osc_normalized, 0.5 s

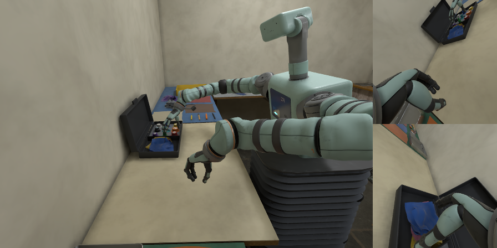R 600 -238 110, 12 3 -99, 72 69 10, 81, tips 13 -10 103, 18 89 104, 3 90 106. L 472 275 162, 0 0 -100, -87 49 0, 22, tips 13 -22 104, 17 -57 105, 4 -57 105. Base. Camera 491 771 548, 2 -93 -38, -100 -1 -4

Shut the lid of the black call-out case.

[-0.100, -0.111, 0.111, 0.156, -0.164, -0.440, -1.00, 0.000, 0.000, 0.000, 0.000, 0.000, 0.000, 0.000, 0.000, 0.000, 0.000, -0.002, 0.000, 0.000, 0.000, 0.000, 0.46, 0.000, 0.000, 0.000, 0.000, 0.000, 0.000, 0.000, 0.000, 0.000, 0.000, 0.000, 0.000]
